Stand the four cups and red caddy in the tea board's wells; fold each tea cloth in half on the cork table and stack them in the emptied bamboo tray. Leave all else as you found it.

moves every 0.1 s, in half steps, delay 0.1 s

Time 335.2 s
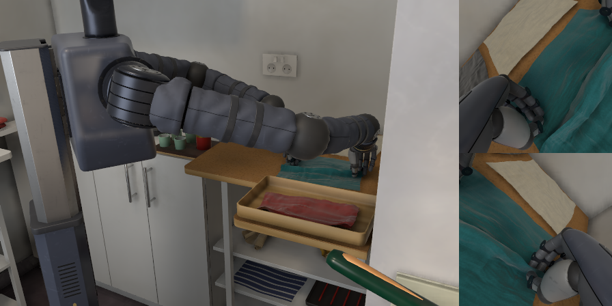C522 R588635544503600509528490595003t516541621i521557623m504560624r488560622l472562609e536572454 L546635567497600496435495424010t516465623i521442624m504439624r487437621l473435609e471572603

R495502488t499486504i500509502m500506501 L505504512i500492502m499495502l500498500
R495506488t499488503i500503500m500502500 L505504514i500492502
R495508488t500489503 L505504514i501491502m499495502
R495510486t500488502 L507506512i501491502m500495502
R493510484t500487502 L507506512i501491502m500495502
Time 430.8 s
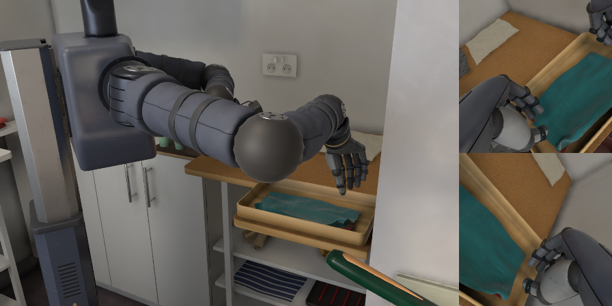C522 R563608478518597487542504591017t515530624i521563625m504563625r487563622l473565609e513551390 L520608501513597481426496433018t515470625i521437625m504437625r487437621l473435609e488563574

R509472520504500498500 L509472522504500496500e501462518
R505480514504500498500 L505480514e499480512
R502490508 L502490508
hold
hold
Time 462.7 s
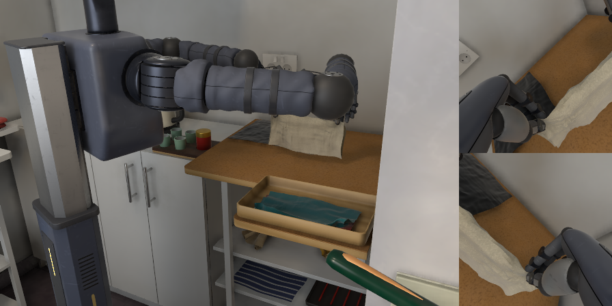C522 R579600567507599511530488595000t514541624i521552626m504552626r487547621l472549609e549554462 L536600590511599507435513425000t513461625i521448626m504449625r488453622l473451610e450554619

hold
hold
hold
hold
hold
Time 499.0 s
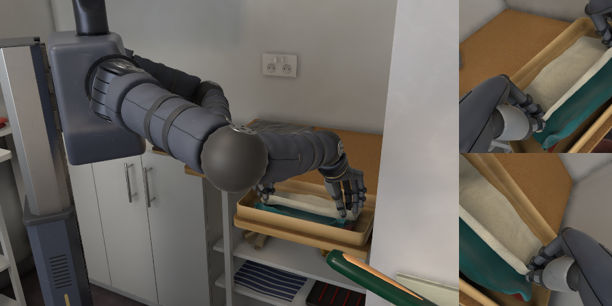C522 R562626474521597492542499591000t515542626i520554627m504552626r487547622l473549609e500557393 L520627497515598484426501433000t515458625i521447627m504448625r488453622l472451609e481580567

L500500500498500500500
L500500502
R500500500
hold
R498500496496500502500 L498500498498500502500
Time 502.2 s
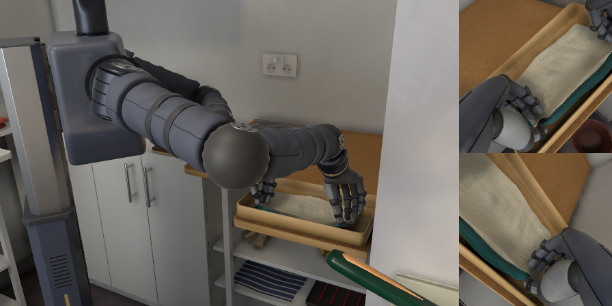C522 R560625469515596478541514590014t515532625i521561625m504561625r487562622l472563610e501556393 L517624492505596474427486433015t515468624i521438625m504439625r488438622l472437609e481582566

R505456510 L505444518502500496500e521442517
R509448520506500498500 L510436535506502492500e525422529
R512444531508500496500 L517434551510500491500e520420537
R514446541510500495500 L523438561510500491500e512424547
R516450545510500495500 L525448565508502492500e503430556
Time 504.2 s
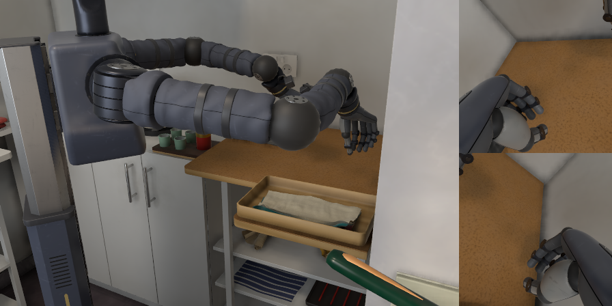C522 R580606525505600498570498571014t515532625i521561625m504561625r487562622l472563610e527558435 L553606567503600497407502463015t515468624i521438625m504439625r488438622l472437609e468553614

R516502549506512504500 L531502560506510502500e489492511
R512502535504508502500 L524502543504508500500e494494508
R509502522502506502500 L515502527502504500500
R505500512 L507500512502502500500
hold
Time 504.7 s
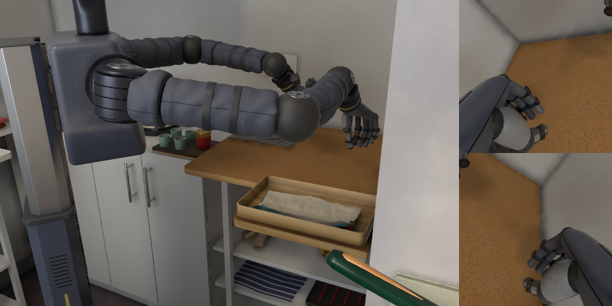C522 R583607534502600501575498566014t515532625i521561625m504561625r487562622l472563610e528559445 L559607577502600500405502469015t515468624i521438625m504439625r488438622l472437609e467552615

hold
hold
L500500500
B500500501
B502500508
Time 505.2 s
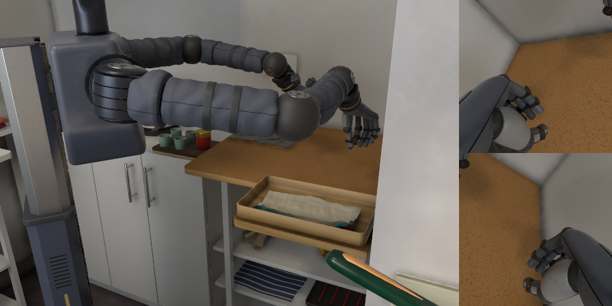C522 R583607534502600501575498566014t515532625i521561625m504561625r487562622l472563610e528559445 L558607578502600501405502469015t515468624i521438625m504439625r488438622l472437609e467552615

B505500520
L500500504 B508500535
R500500506500500500500 B512501549
R500500508 L498500506 B515501559
L498500506 B516501566
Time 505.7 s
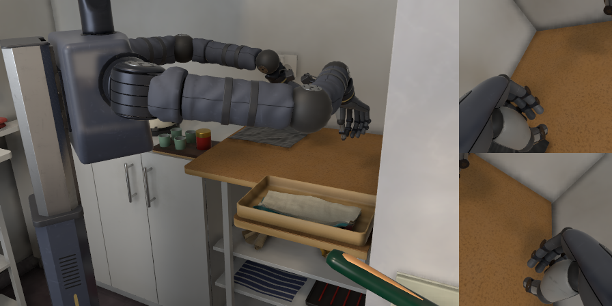C522 R581606561502600502565498576014t515532625i521561625m504561625r487562622l472563610e540559465 L550607600502600501410502456015t515468624i521438625m504439625r488438622l472437609e454552625

R498500502 B517501570
B518501573
R498498500 B518501572
B516501569
B515501561
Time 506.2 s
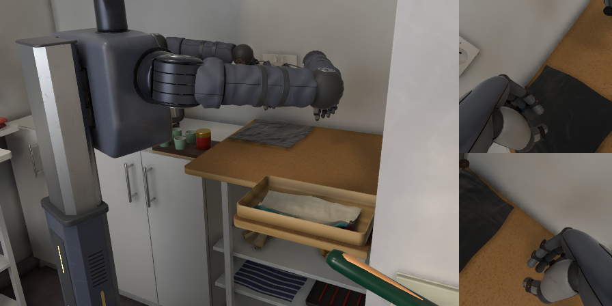C522 R567607609501600502543498590014t515532625i521561625m504561625r487562622l472563610e553559505 L527607639501600501425502433015t515468624i521438625m504439625r488438622l472437609e428552637

B512501551
R500498496 L500498496 B509501538
R502498494 L502498494 B506500525
B503500511
R504500494 L504498496
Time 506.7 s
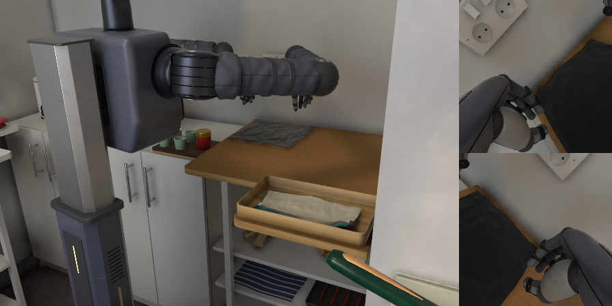C522 R556606630501600502531498595014t515532625i521561625m504561625r487562622l472563610e556559525 L513607655501600501435502424015t515468624i521438625m504439625r488438622l472437609e415552640

hold
hold
L498500500
hold
hold
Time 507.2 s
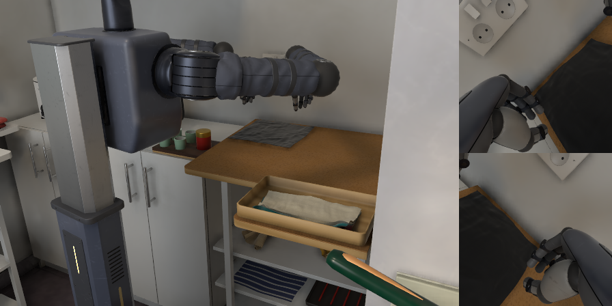C522 R557607629501600502531498595014t515532625i521561625m504561625r487562622l472563610e556559525 L513607654501600502434502424015t515468624i521438625m504439625r488438622l472437609e415552640

hold
Lt499507500i500503500m500504500r500504500l500504500
Lt498514501
Lt498515501i500503500
Lt498515500i500503500
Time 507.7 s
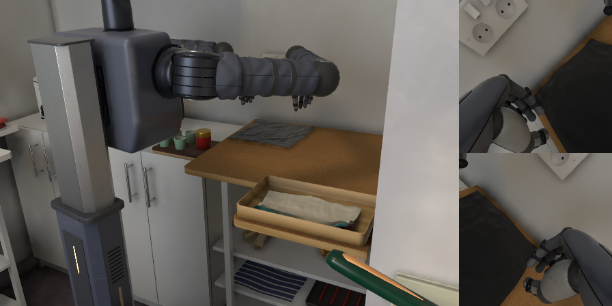C522 R557607629501600502531498595014t515532625i521561625m504561625r487562622l472563610e556559525 L513607654501600502434502424023t513480625i521441625m504442625r488442622l472441609e415552640

Lt498514499
Lt498511499
hold
hold
Lt500502500
hold
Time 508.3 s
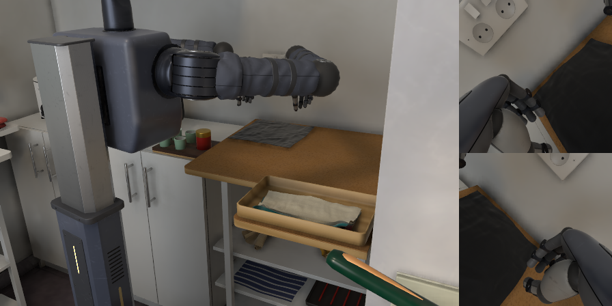C522 R557607629501600502531498595014t515532625i521561625m504561625r487562622l472563610e556559525 L513607654501600502434502424037t511495624i521443625m504443625r488442622l472441609e415552640

hold
Rt499490500i500497500m500496500r500496500l500496500 Lt500501500
Rt498486501 Lt500501500
Rt498486501i500497500
Rt498485500i500498500 Lt500501500
Rt498486499 Lt500501500
Rt498487499
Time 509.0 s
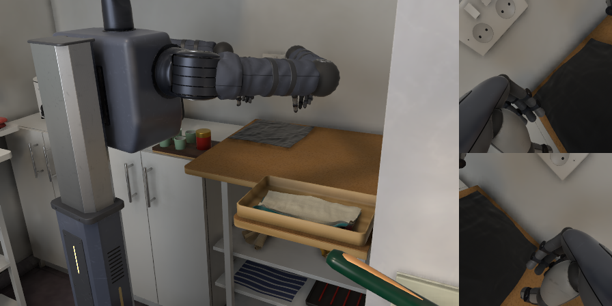C522 R557607629501600502531498595029t512514625i521557625m504557625r487558622l472559610e556559525 L513607654501600502434502424038t511496624i521443625m504443625r488442622l472441609e415552640

Lt500501500
Rt499495500
Rt500496500 Lt500501500
Rt500496500 Lt500501500
hold
Lt500501500
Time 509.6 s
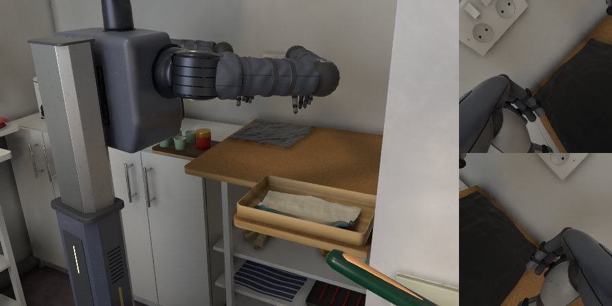C522 R557607629501600502531498595043t510499625i521557625m504557625r487558622l472559610e556559525 L513607654501600502434502424040t510498624i521443625m504443625r488442622l472441609e415552640

R500500500 L500500500t500503500
R502506502 L502506502
R502514506 L504514506
R503524512 L505522510
R507530516 L509530514
R509538518 L511538519
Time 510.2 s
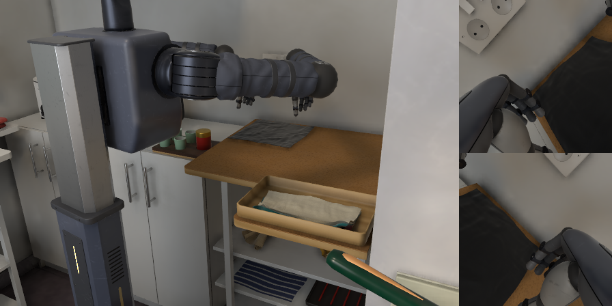C522 R558611632501600502531498595043t510499625i521557625m504557625r487558622l472559610e554561527 L514611656501600501434502424043t510500624i521443625m504443625r488442622l472441609e417555639

R509544520 L511544521
R509546522500502500500 L511548521500502500500
R509548520 L511546521
R509548518 L509548516
R505548514 L509548512e517522489
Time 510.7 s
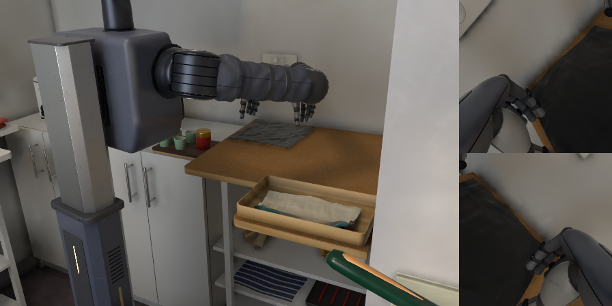C522 R560624637501600502532498595043t510499625i521557625m504557625r487558622l472559610e550567533 L517624662501600501434501425043t510500624i521443625m504443625r488442622l472441609e421562637

R504544508 L506544508e512518491
R502538502 L504538504e508516492
R500528502 L500528502
R500518502 L500518500
R500510500 L500510500
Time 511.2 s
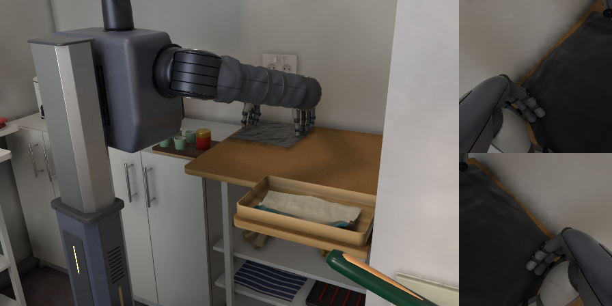C522 R561633639501600502532498595043t510499625i521557625m504557625r487558622l472559610e547571536 L518633663501600501434502425043t510500624i521443625m504443625r488442622l472441609e423566635

hold
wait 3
R500500500
R500504500 L500504500
R500508500 L500510500
R500510500 L500510500
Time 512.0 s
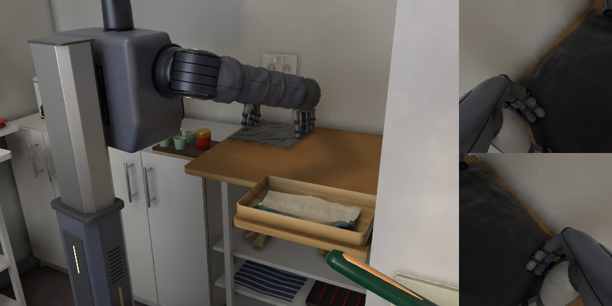C522 R561634639501600502532498595043t510499625i521557625m504557625r487558622l472559610e547572536 L518634663501600501434502425043t510500624i521443625m504443625r488442622l472441609e423566635

R500506500 L500506500
R500506500
R500508500 L500508500
R500508500
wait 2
L500510500
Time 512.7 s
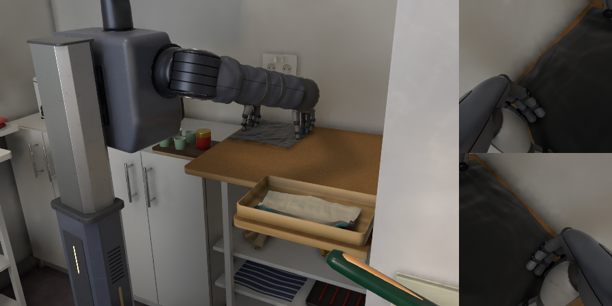C522 R561635639501600502532498595043t510499624i521557625m504557625r487558622l472559610e546572536 L518635663501600501434502425043t510501624i521444625m504443625r488442622l472441609e424567634

R500510500
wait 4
Lt503478500
Lt503474502
hold
R502508500 Lt503477500
L502512506502500498500t505473499
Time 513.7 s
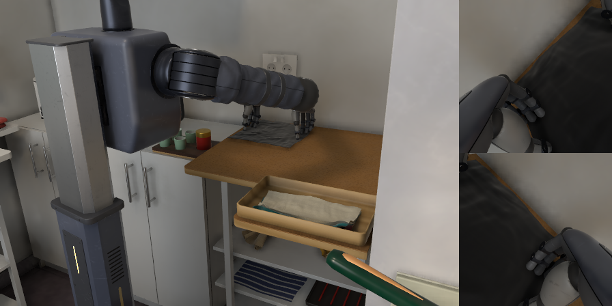C522 R560635638501600502532498595042t509500625i521557625m504557625r487558622l472559610e546572537 L518634662501600501434501425031t510489626i521443625m504443625r488442622l472441609e424567634

Lt505472498
Lt505473497
Lt505474496
hold
Lt504483497
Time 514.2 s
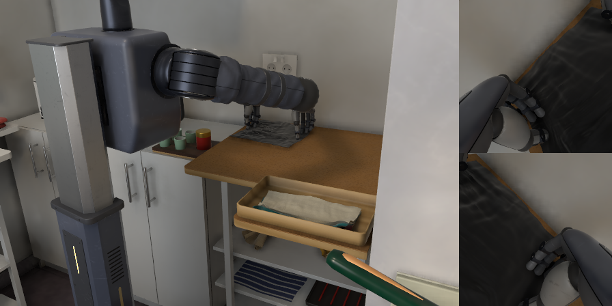C522 R561635638501600502532498595042t510500625i521557625m504557625r487558622l472559610e546572536 L518634662501600501434502425012t513470626i521443625m504443625r488442622l472441609e423567634

Lt504482496
hold
hold
Rt502511500 L502510504t502492498
Rt505527500 Lt501497499
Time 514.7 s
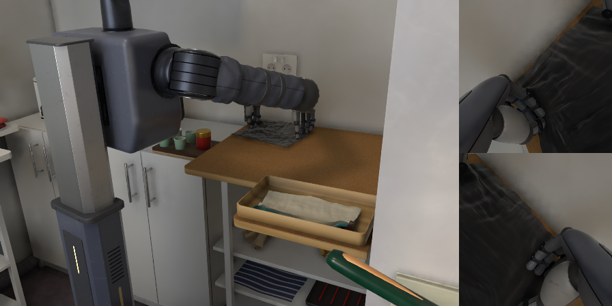C522 R561635639501600502532498595042t510500624i521557625m504557625r487558622l472559610e546572536 L518635663502600502434503425000t516456623i521444625m504443625r488442622l472441609e423567634

Rt504529501 Lt500501500
hold
Rt503524499
Rt504526498
Rt504526497
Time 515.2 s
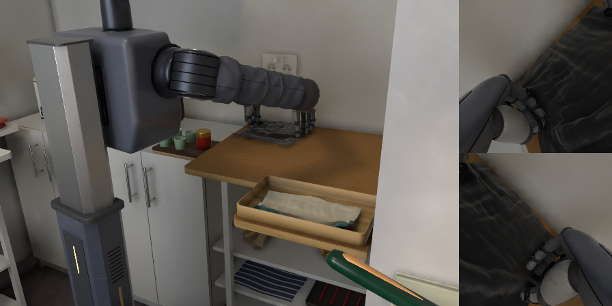C522 R561634638501600501532499595020t512522626i521557625m504557625r487558622l472559610e546572536 L518635663502600502434503425000t516457623i521444625m504443625r488442622l472441609e423567634

hold
hold
hold
hold
hold
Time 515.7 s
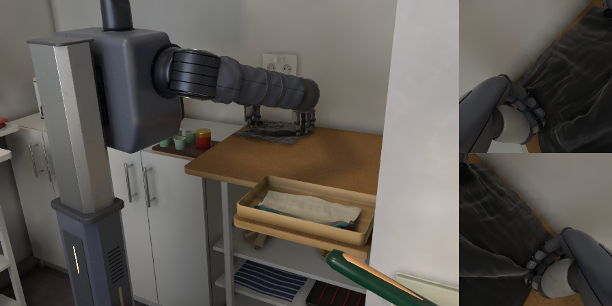C522 R561634638501600502532498595005t515537625i521557625m504557625r487558622l472559610e546572536 L518635663502600502434503425000t516457623i521444625m504444625r488442622l472441609e423567634

hold
Rt500501500i500495500m500495500r500494500l501494500
hold
Ri500495500m500495500r500494500l500494499
Ri500495500m500495500r501494500l500494499
Rt501502499i500495499m500494500
Rt501505499i500498499m500499499
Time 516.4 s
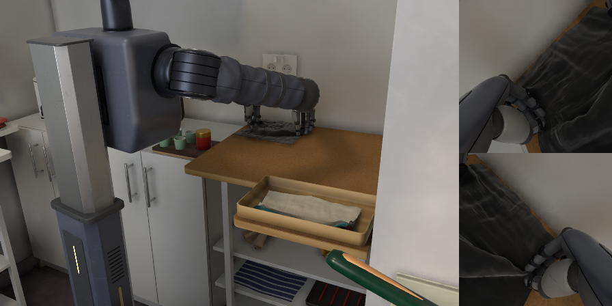C522 R561634639501600502532498595001t514536625i522551626m504551626r488548622l472550609e546572536 L518635663502600502434503425000t516457623i521445625m504444625r488442622l472441609e423567634

Rt502513497i499495498m500497498
Rt502520494i499492497m501496497
Rt503522492i499490496m501494497
Rt503522492
hold
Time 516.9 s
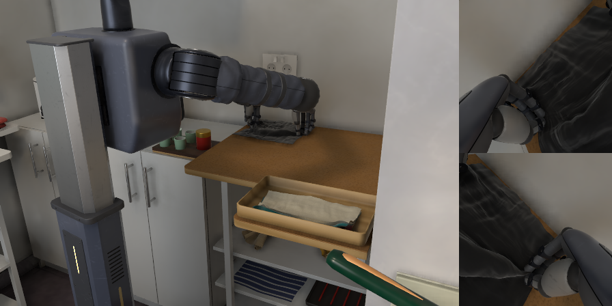C522 R561634638501600502532498595000t514538625i522551626m504552626r488547622l472549609e546572536 L518635663502600502434503425000t516457623i521444625m504444625r488442622l472441609e423567634

Ri498490496
hold
L502502502
L500496502
L500490502
L500484502
L500482502
L502484502
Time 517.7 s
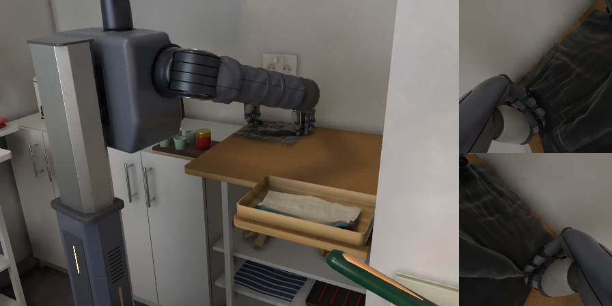C522 R561634639501600502532498595000t514538625i522551626m504552626r488547622l472549609e546572536 L518631663502600502434503425000t516457623i521444625m504443625r488442622l472441609e422565635

hold
hold
L500502502
hold
R502502502 L502502502
hold
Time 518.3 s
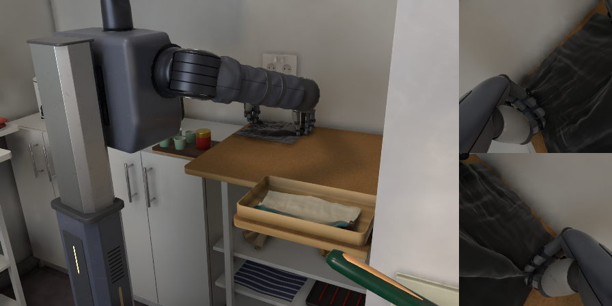C522 R561634639501600502532498595000t514538625i522551626m504552626r488547622l472549609e546572536 L518630663502600502434503425000t516457623i521444625m504443625r488442622l472441609e422565635

hold
hold
hold
hold
R500502500 Lt499506501
Lt498518501
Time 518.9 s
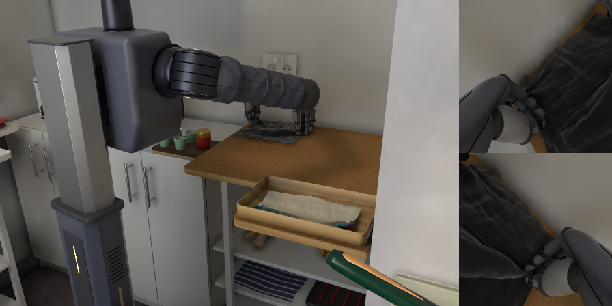C522 R561634639501600502532498595000t514539625i522552626m504552626r488547622l472549609e546572536 L518630663502600502434503425000t516457623i521444625m504443625r488442622l472441609e422565635

Lt497523502
Lt496531501
Lt496527499
Lt497520499
Lt499510499
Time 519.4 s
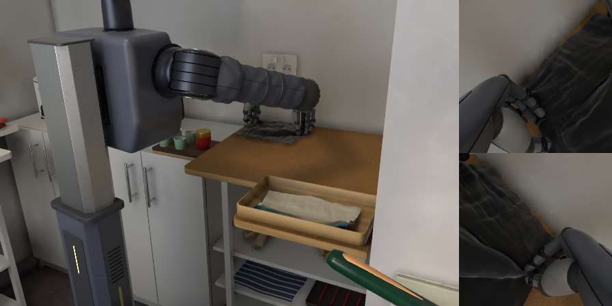C522 R561634639501600502532498595000t514539625i522552626m504552626r488547622l472549609e546572536 L518630663502600502434503425036t511494625i521444625m504443625r488442622l472441609e422565635

hold
hold
Lt502490500
hold
hold
hold
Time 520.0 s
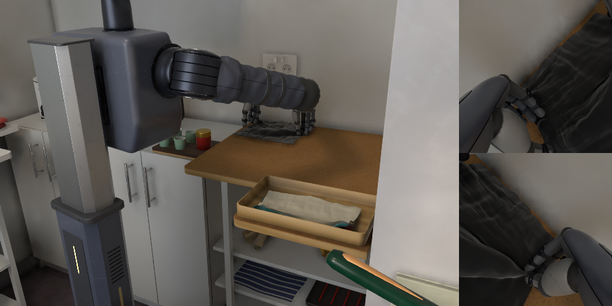C522 R561634639501600502532498595000t514539625i522552626m504552626r488547622l472549609e547572536 L518630663502600502434503425034t512492624i521444625m504443625r488442622l472441609e422565635

hold
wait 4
L504500504
L508500506
L513502511
L517504515498502502500
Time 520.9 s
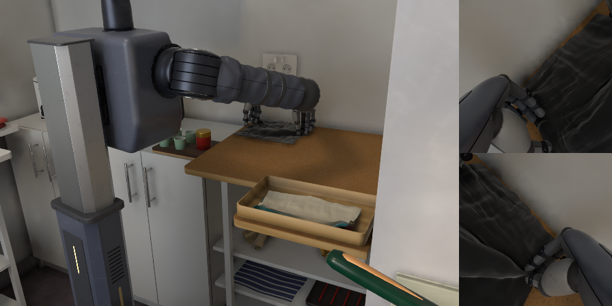C522 R561634639501600502532498595000t514539625i522552626m504552626r488547622l472549609e547572536 L520631665502600502434502425032t512490624i521444625m504443625r488442622l472441609e424565634

L517508517
L513510515
L508512508
L504512504500500500500
hold
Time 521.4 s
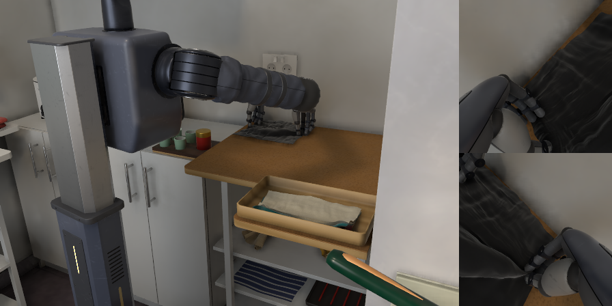C522 R561634639501600502532498595000t514539625i522552626m504552626r488547622l472549609e547572536 L523633667501600501433501426032t512490624i521444625m504443625r488442622l472441609e429567632

hold
hold
L500504500
L502510500
L504514498
L502512498
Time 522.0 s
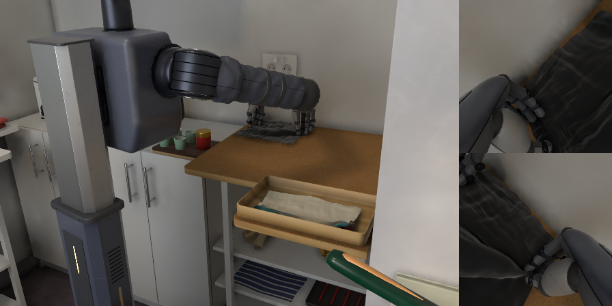C522 R561634639501600502532498595000t514539625i522552626m504552626r488547622l472549609e546572536 L523635668501600501433501426032t512490624i521444625m504443625r488442622l472441609e430568631

L502512498
hold
L500514498
hold
L500512498
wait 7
Lt502482502
hold
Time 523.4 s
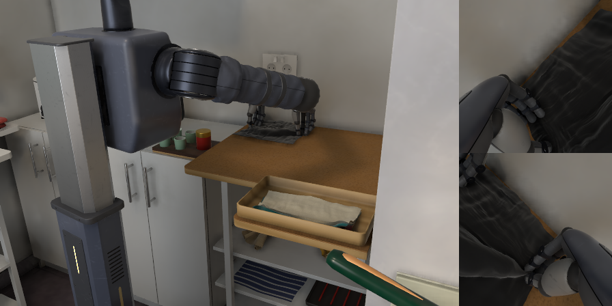C522 R561634639501600502532498595000t514539625i522552626m504552626r488547622l472549609e546572536 L523635667501600501433501426032t511490625i521444625m504443625r488442622l472441609e430568631

Lt503480501
Lt505474498
Lt505473497
Lt506473497
Lt506473496
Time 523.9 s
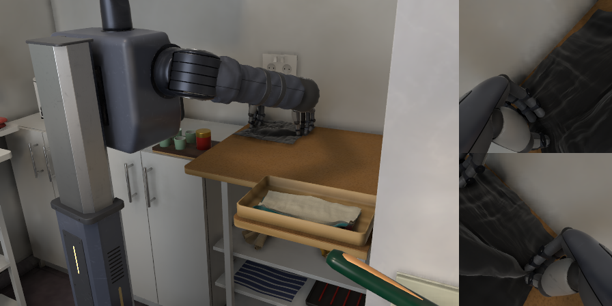C522 R561634638501600502532498595000t514539625i522552626m504552626r488547622l472549609e546572536 L523634667500600500433500426020t511478626i521444625m504443625r488442622l472441609e430568631

Lt507469493
Lt507468490
Lt507469488
Lt503485495
Lt501496499
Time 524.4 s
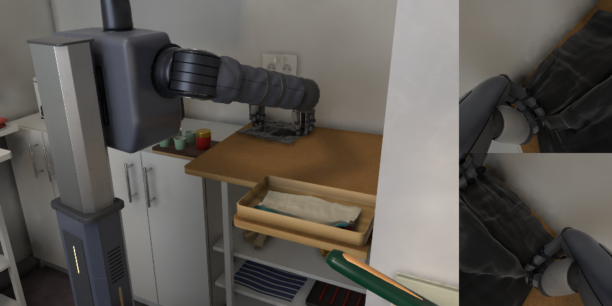C522 R561634638501600502532498595000t514539625i522552626m504552626r488547622l472549609e546572536 L523635667501600501433501426000t516455623i521443625m504443625r488442622l472441609e430568631

Lt500501501
Lt499505501i500499500m500504500r500505500l501506500
hold
Lm500504501r500506500l501506500
Lt499503501m500504501r500506500l500506500
